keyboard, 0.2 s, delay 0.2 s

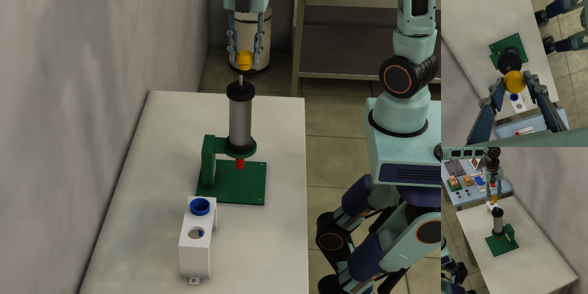R 55 712 1285, 0 100 -1, 98 0 -22, 41. Base. Camera 1133, 0 61 79, 100 0 0

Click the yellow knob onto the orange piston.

> f7 w1 e2 x17
